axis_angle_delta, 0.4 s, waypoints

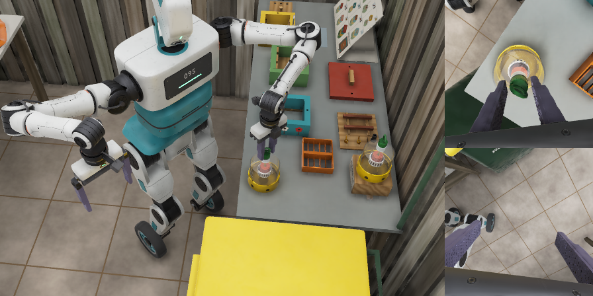R 320 -452 390, 0 0 -100, 0 -100 0, 128. L 412 115 169, 0 0 -100, 7 100 0, 41. Base. Camera 1113 -739 1549, -46 42 -78, 68 73 -1

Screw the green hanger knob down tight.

right position: 0.0 0.0 0.0
left position: 0.0 0.0 0.3; rotation: 0.00 0.01 1.00 47.8
base: 0.0 0.0 0.0
